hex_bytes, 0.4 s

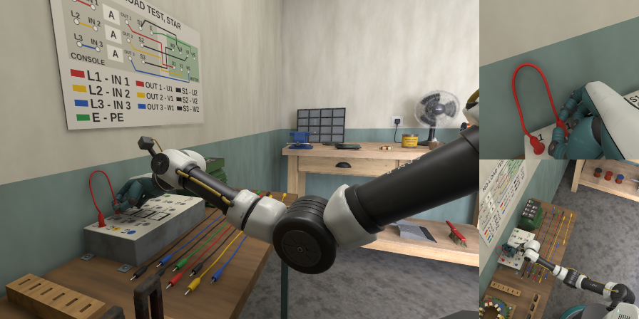R -319 217 563, -66 65 -38, -53 -5 84, 1, tips 17 35 106, 19 57 107, 6 45 62, -10 43 56, -22 42 51. Base. Camera 306, 0 17 99, 100 2 0

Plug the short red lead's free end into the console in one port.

7C07FD8077EF727804FFF80380C7F78087F87F3800800800800800800800800800800800800
